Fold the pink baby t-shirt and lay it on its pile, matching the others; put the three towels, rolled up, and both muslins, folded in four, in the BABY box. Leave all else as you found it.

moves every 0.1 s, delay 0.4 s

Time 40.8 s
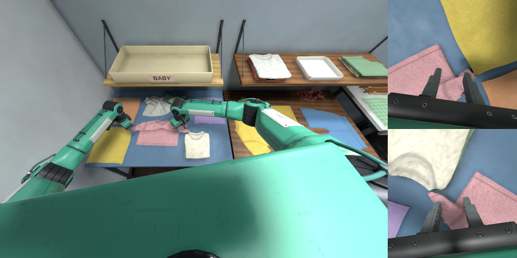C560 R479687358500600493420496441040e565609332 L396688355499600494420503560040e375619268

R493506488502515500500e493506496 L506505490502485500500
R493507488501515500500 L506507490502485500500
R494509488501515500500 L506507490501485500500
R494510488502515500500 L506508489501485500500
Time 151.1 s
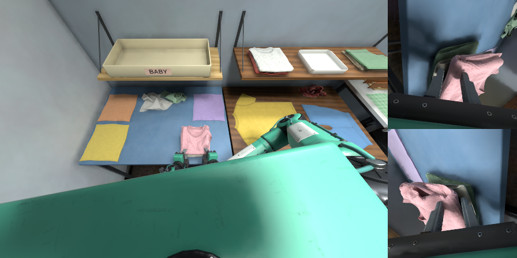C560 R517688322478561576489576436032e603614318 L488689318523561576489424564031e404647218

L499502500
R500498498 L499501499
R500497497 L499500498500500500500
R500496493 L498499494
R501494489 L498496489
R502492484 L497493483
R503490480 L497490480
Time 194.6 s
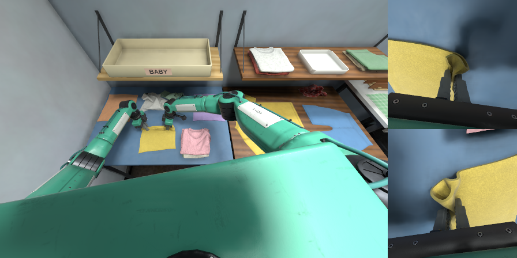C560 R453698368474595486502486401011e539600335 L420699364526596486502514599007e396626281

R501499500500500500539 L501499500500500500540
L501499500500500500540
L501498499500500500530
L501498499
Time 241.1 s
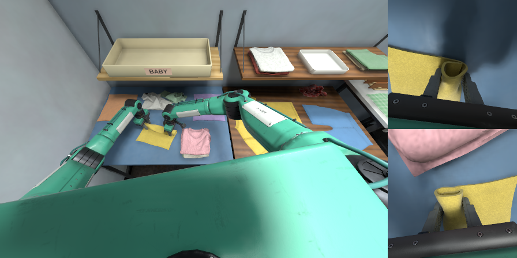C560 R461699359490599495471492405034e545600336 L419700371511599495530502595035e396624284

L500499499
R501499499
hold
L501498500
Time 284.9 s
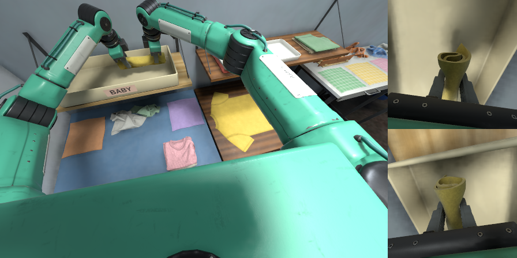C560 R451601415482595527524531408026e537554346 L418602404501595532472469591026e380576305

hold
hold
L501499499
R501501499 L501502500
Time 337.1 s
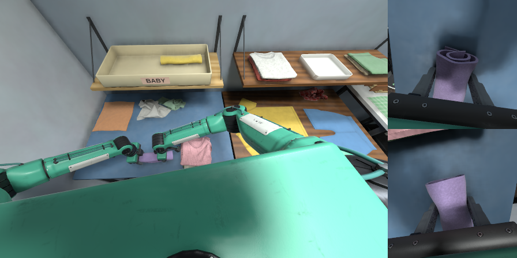C560 R454699317492600499506500400054e545613328 L419701312508600501494500600054e355599258

R501500499500500500493
L501499499500500500493
R501499499500500500493
L500499499500500500493
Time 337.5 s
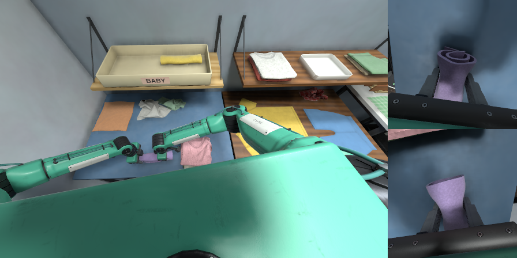C560 R454699317491600500506500400040e545613328 L419701312509600501494500600040e355599258

hold
R501500500
hold
hold
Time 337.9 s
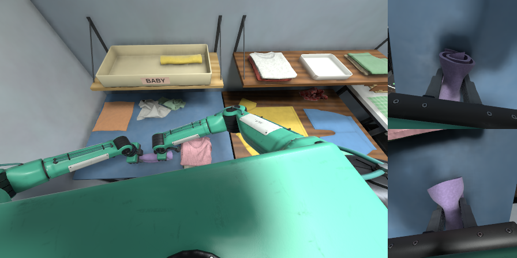C560 R454699317491600500506500400027e545613328 L419701312509600500494500600027e355599258

hold
L501499499500500500503
hold
L501499499500500501497
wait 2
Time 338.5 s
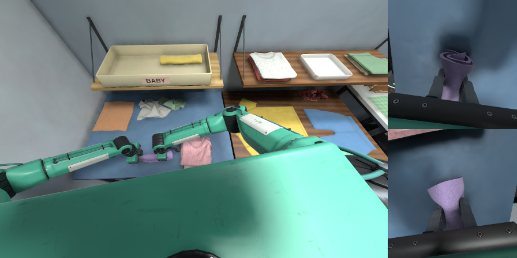C560 R453699317491600500506500400027e545613328 L419701312509600500494500600028e354599258

hold
hold
hold
hold
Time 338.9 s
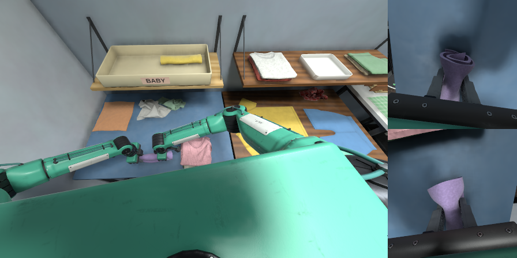C560 R453699317491600500506500400027e545613328 L419701312508600500494500600030e355599258

hold
R501489498 L501489500
R501479498 L501479500
R501473499 L501473500
R501472500 L501472501
R502470502501500500500 L502470504501500500500
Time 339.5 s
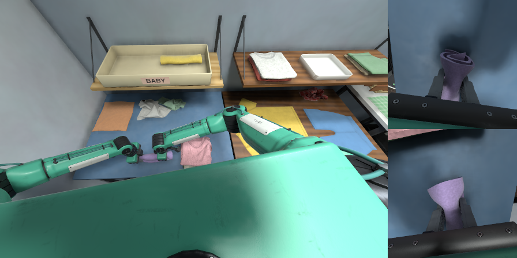C560 R453699317491600500506500400027e545613328 L419701312508600500494500600028e355599258

R504469505502500500500 L504468508502500500500
R506468511503501500500 L507467512503500500500e497487507
R509466516504501500500 L509466517504501500500
R511464521505501500500e510475515 L511464521506501500500
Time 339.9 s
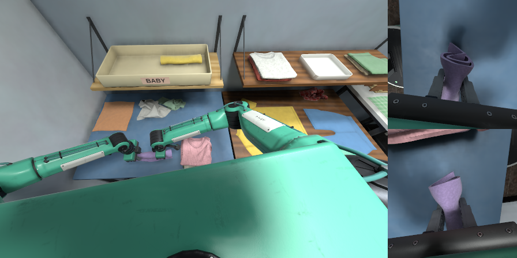C560 R453689317491600500506500400027e547609331 L419690312508600501494500600027e352594257

R511465522506501500500 L511465521506501501500
R508478513 L507478514
R503493503 L503492504501500500500
R501499500501500500500
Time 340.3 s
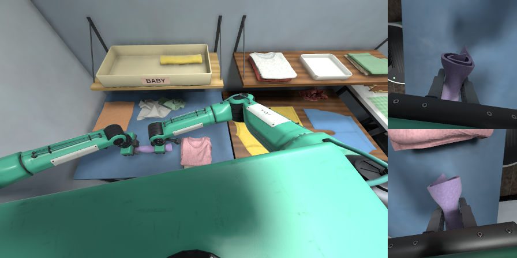C560 R456675322491600504505505400027e551603336 L422676318509599505494495600027e350589259

hold
hold
hold
hold
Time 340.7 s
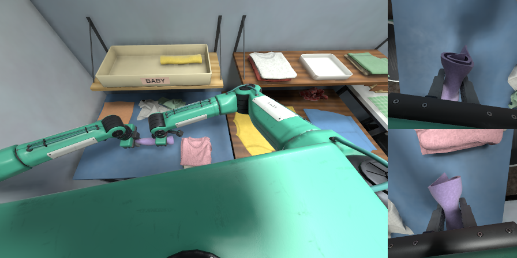C560 R458665328491599510504510401027e553596340 L424667324508599510495490599027e350587262

hold
R502500499
hold
hold
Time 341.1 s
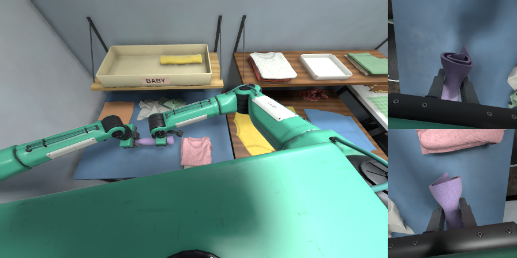C560 R458665328491599510504511401027e553596340 L424667324508599511495490599027e350587262

hold
hold
hold
hold
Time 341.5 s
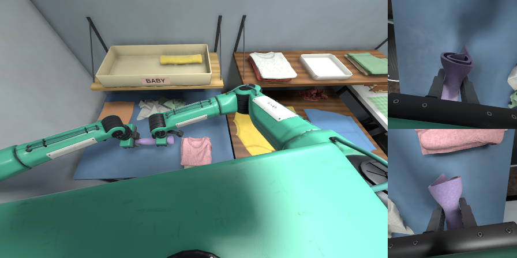C560 R459666328491599510504511401027e554596340 L424667324508599511495490599027e350587261

hold
hold
hold
R507484505502501500500 L508483505502500500500
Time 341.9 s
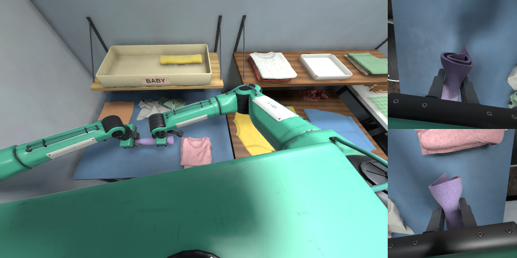C560 R459666328491599510504511401027e554596340 L424667324508599511495490599027e350587261

R514468510504501500500 L515468510504500500500
R518461512504501501500 L518461512505501501500
R518463512504501500500 L517462513505501501500
R516463513504500500500 L516462513504500500500
R515463513504500500500 L516464513503500500500
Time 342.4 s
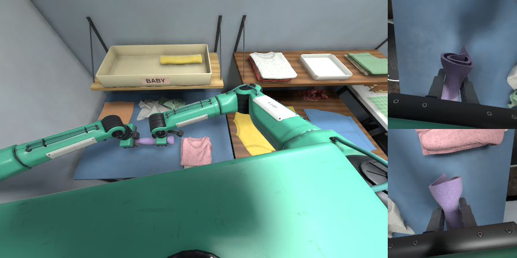C560 R460663329491599511504512401027e555595341 L425664325508599512495489599027e351586262

R516464513504501500500e515475507 L516464514504500500500
R516464514503501500500 L517463514504500500500
R517463515502500500500 L517463514e509487523
R517464514502500500500 L517463515502500500500
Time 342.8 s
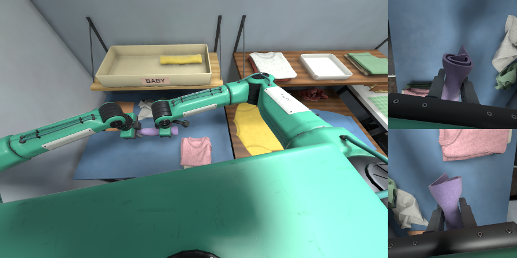C560 R467647334490598518502518402027e562585344 L432648331508598518496482598027e352583268

R516463515503500500500 L517462515503500500500
R516461515 L517461515
R517459515502500500500 L517459515502500500500
R517459516502501500500 L517458515502500500500
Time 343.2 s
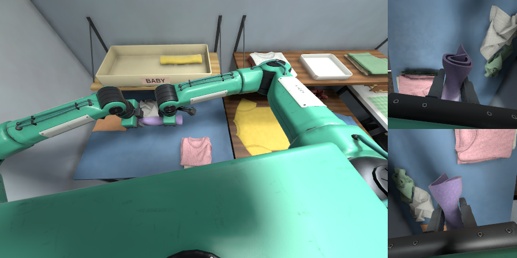C560 R473631341490597522502523403027e570575347 L439632337508597523496477597027e355579277

R516459516 L517459515502500500500
R516461516502500499500 L517460516502500500500
R516463518e515477498 L516462518
R516465519501500500500 L516465518501500500500e519481522
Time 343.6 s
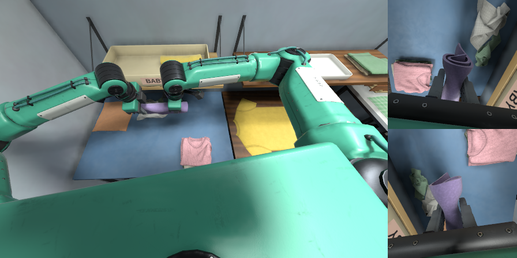C560 R480614348490596526502526403027e577565347 L446615345508596526496474596027e360573286

R515470521 L516470520e520482521
R515475523 L515474522
R515480527 L515479527
R515482531 L515482532
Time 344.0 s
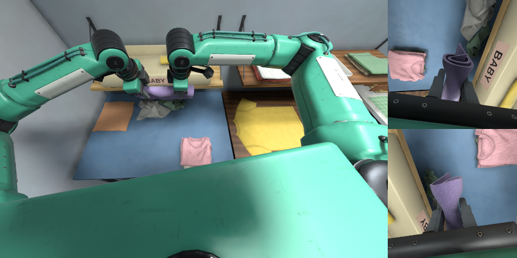C560 R487597355491596528502528404027e584555347 L453598352508596528496472596027e367566296

R514485536499500500500 L514485536499500500500
R513487539498500500500 L513486538498500500500
R511490539497500500500 L511490538498500500500
R509494537497500500500 L509494537498500500500
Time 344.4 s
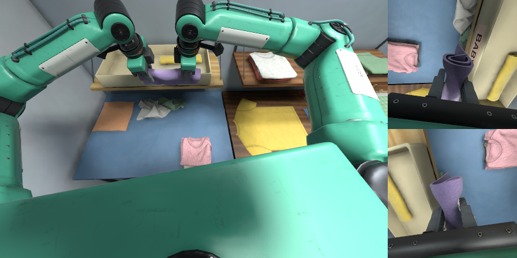C560 R494586366491595528501529404027e590549345 L459587363508595529496472596027e376559305

R506504536497500500500e491502503 L506504536497500500500
R504515533497500500500e488504504 L504515534496500500500
R502524528496500500500 L502525529496500500500
R501528523496500500500 L500530524497500500500e520509508
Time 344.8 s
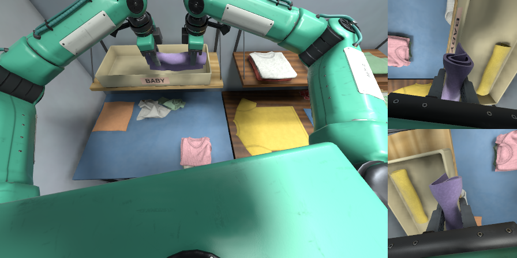C560 R499580383491596525502525403027e591548344 L465581379508596525496475597027e388554313

R500527515498500500500 L499528515498500500500
R499525507499500500500 L499525508
R499523503 L499523504500500500500
R500519503 L499520503
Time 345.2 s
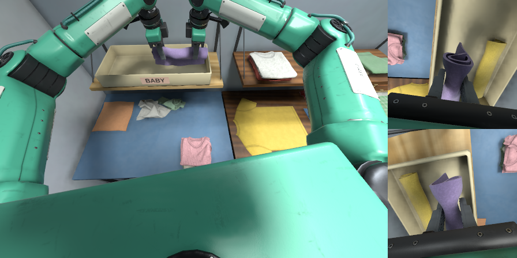C560 R502586398491598518502519402027e588550345 L467586395508598519496482598027e400555319

R500516505 L499517505
R499513508501500500500 L499515508502500500500
R499512510502500500500 L499512510503500500500
R499511511503500500500 L499510511503500500500
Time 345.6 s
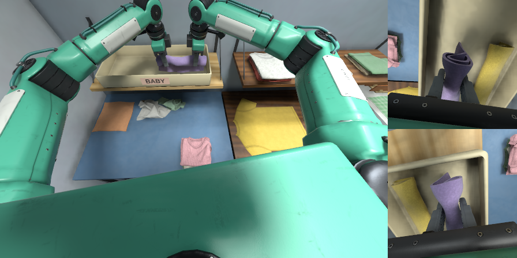C560 R502598403490598515502516401027e586556346 L467599400508598516497484599027e404560320

R499509511504500500500 L499509511503500500500
R499509512504500500500 L500509512504500500500
R499508512504500500500 L499508512504500500500
R500507512504501500500 L499507512504500500500
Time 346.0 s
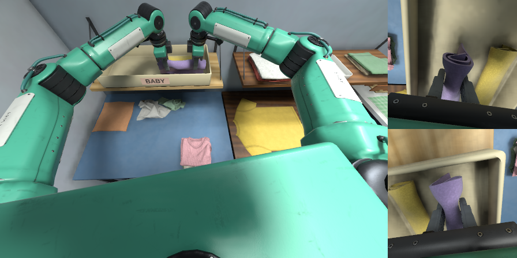C560 R502605407491598517502517401027e584559346 L467606404508598518497482598027e405563320

R500505511504501500500 L499505510504500500500
R499504508504500500500 L500504508504500500500
R499503507504500500500 L499503508504499500500
R499503506503500500500 L499502506503499500500
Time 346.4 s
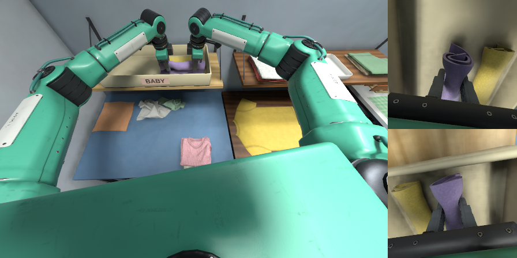C560 R501609413491597522502522402027e582561346 L467611410508597523497477597027e408565321

R500501504 L500501503502500500500
R500500500501500500500
hold
hold
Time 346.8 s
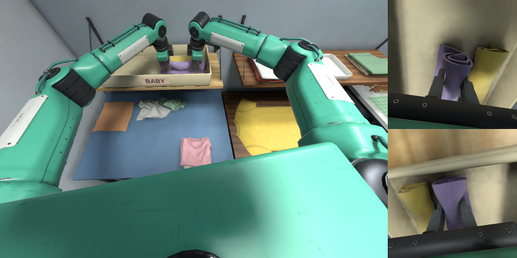C560 R501612418491596527501527404027e581563346 L467613414508596528496472596027e410566321

hold
hold
R498499498 L498499498
hold
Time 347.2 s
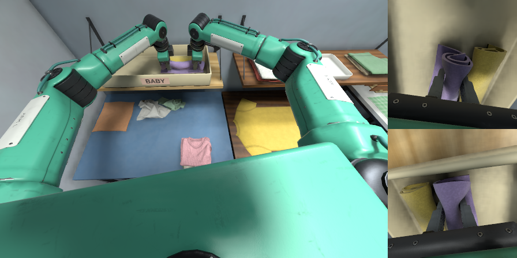C560 R501613419491595529501529404027e581563346 L467614416508595530496471596027e410567321

R498498498
hold
hold
hold
R499501500505500501500 L499500499505500500500
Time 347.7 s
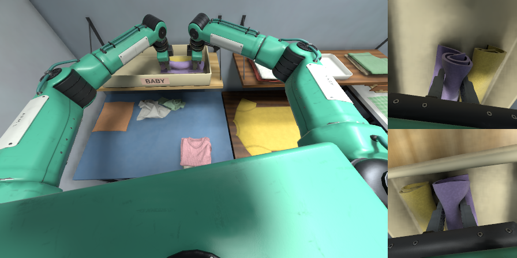C560 R501613419491595529501529404027e581563346 L467614415508595530496471596027e410567321

R499502501509500501500 L499501501509500500500
R500501500507500500500 L500501500507500500500
L500499499
hold
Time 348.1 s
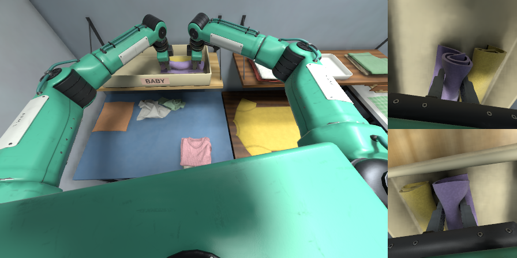C560 R501612419491595530501530405027e581563346 L467614416508595530496470595027e410567321

hold
hold
hold
R500498498500500500537 L499497497500500500537
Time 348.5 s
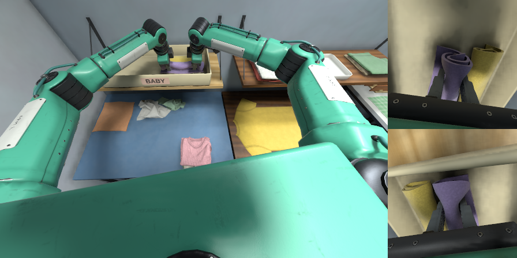C560 R501613419490592537501537407027e583564346 L467614416508592538496462593027e406569320

R500496497 L499495496e501495502
R500495496e498497501 L500494495499500500500
R500495493498500500500e496495502 L500493494498500500500
R500490493497500500500 L500489494497500500500
R500482494497500500500 L500482494
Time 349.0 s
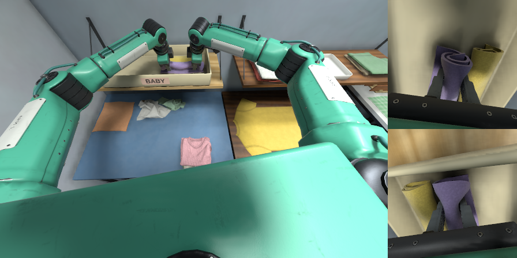C560 R501613419490592537501537407034e583564346 L467614416508592538496462593040e406568320

R500476494 L501476493498500500500
R499472492498500500500 L500472492498500500500
R499472490 L499473490
R498473488 L498473488
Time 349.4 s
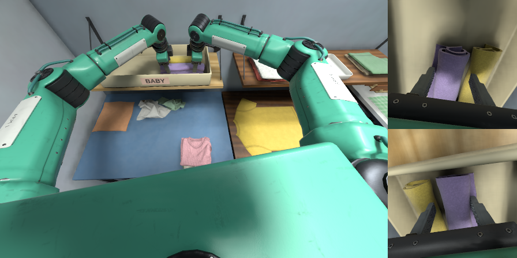C560 R501610418490593535501535406064e584561346 L466611414508593535496465594064e406565320

R497473485 L497474485
R496475484 L495475483
R497485489 L497485488
R499494495 L499494496
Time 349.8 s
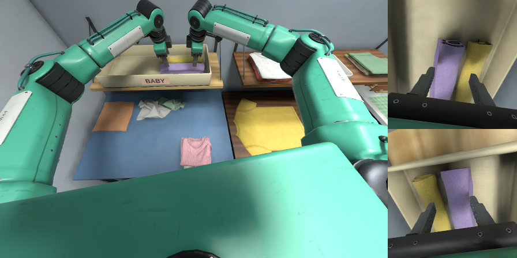C560 R501599415490594532501532405064e584556346 L466600411507594533496467594064e405560320

hold
L500500500
R500499499
hold
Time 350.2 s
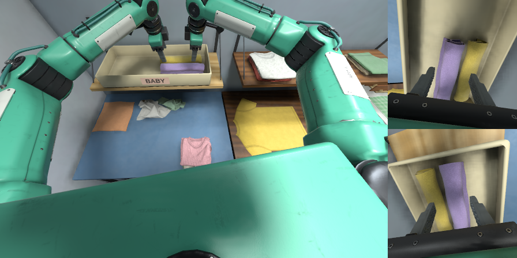C560 R500589410490594532501533405064e585552346 L465591406507594533496467594064e400557319

L499498497
R499498498
hold
hold
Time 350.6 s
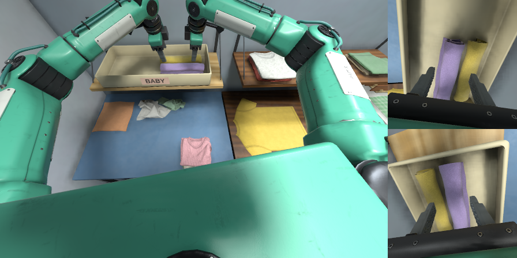C560 R500590409490594532501532405064e585552346 L465591406507594533496467594064e400557319

hold
L500499498
R500495489501500500492e503496499 L500495488500500500540
R500489472 L499489471500500500540e484497493
R501486460501500499500 L498486459501499500540e476496489
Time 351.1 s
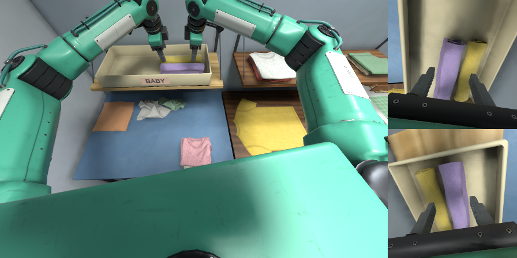C560 R499589409490594532501532405064e585552346 L465591406507594533496467594064e400557319

R501488456 L496488455501498500522e474498487
R501494459500500500500 L494494458500498500500
R500497462500500500500 L493497462500498500500
R502501462 L491502463500496500500
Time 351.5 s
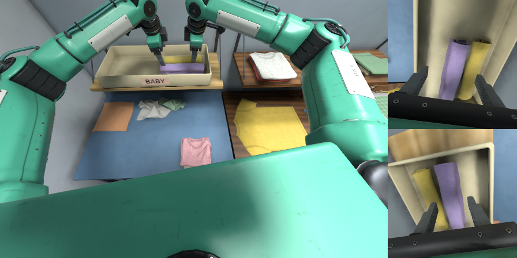C560 R500588401490594533501533406056e588551344 L465589398507594533496467594098e396557317

R502506461499500500500 L488508462500494499500
R503511460 L483515460500491497500
R504517460498500500500 L478523460500487496500
R504521463497500500500e508509498 L475528466500485496500
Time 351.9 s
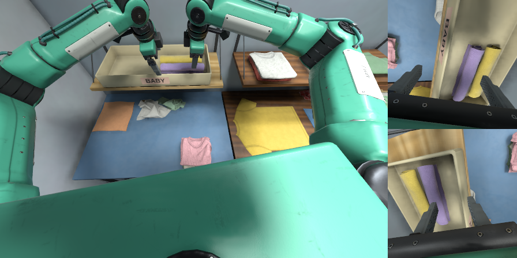C560 R500584385491593534501535406056e593549344 L462586381506593535493465594110e385556312

R504523468 L474532475500485496500
R504523475498500500500 L475533484501486496500
R504524480497500500500 L476534491501487496500e483517478
R504524483 L476535495501488497500e485515479
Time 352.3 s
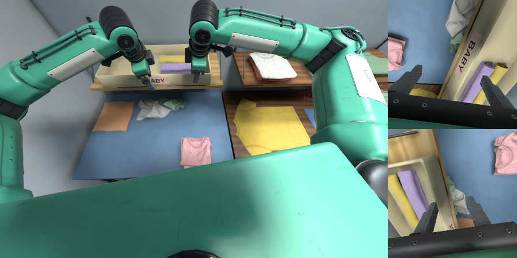C560 R501590368490594533501533406056e598552342 L454593365504593537476465591110e374561303

R505524485498499499500 L476537497501489497500
R504525486 L476539497501490497500
R503525487498500500500 L476540497501490497500
R503525488 L476540497501490497500
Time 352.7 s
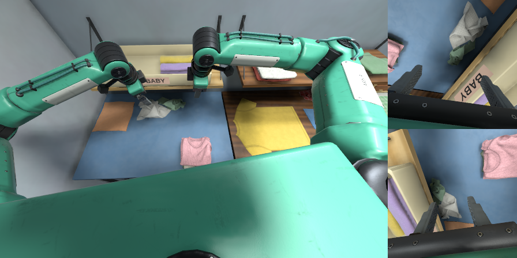C560 R503601358490595530501530405056e601557341 L443608359502592539456466583110e364570292

R503525489498500500500 L475541497501490496500
R503524490498500500500 L474539498502490496500
R502524490498500500500 L473537498502489496500
R501522491498500500500 L473533498502489496500e493509481
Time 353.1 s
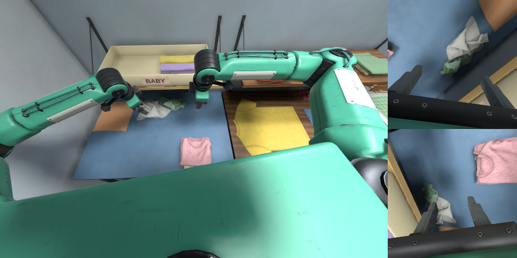C560 R505613353491596527501527404056e602563340 L433626358500592540442467574110e358578282

R501520492498500500500 L472531499502489495500e493506482
R501519492498500500500 L471528501502489495500
R501519492498500500500 L469528503502489495500
R501519492498500500500e500506499 L468526505502489494500
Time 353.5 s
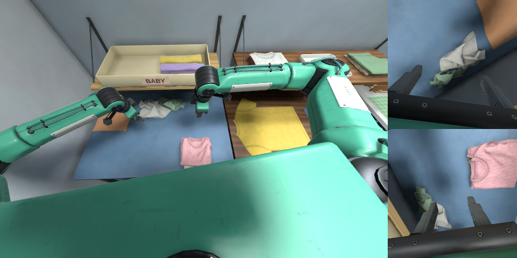C560 R505624349491597524501525403056e603570339 L421643358499591542428470563110e354585272

R501518493498500500500e500506499 L467525506501489494500
R501517494 L467525507501489495500
R501517493498499500500 L467525508502489495500
R501515494 L468524509502489495500
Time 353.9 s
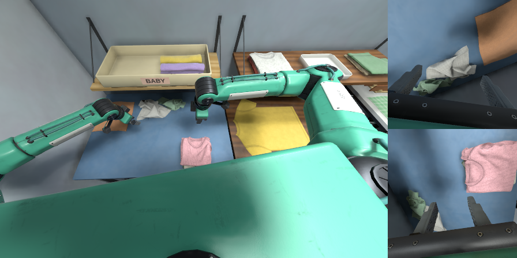C560 R505633346491597521501521402056e603575338 L408656359499590544417474549110e352588264

R501514495499500500500 L469523509502489495500
R501514495498500500500 L470524510502490495500
R501513495 L471523512502490495500
R501512495499500501500 L472523514502491495500
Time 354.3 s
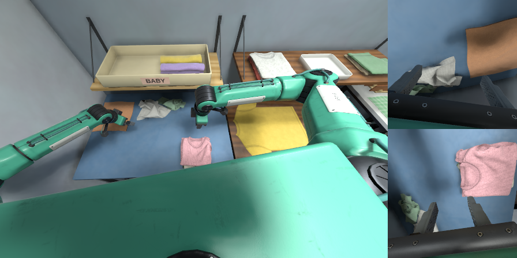C560 R506640344491598518502519402056e603578337 L393668363499589546408481534110e351590260

R501512495499500500500 L473523517502491495500
R501511496499500500500 L473523519502491495500
R501510496499500500500 L474522520501491495500
R501510497499500500500 L475521522501491496500e519511525
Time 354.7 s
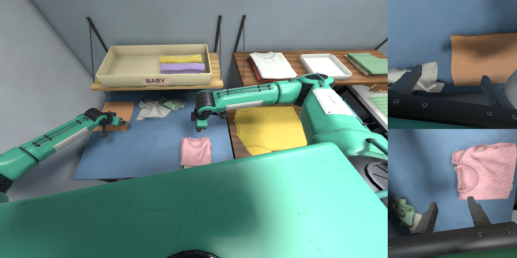C560 R506647342491598516502517401056e603581336 L380679368499588547402489519110e353595260

R501509497499500500500 L475521524502491496500
R501506498 L481516519502494497500
L492506509501497499500
hold
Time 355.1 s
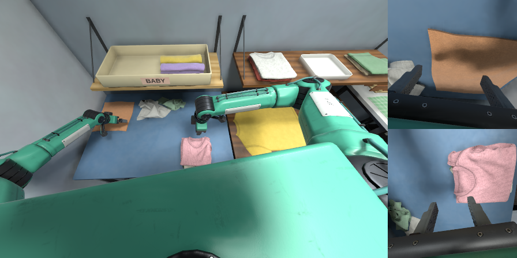C560 R506652340491599515502515401056e603584335 L367690377499587549400496505110e358600265

hold
hold
hold
R501500500
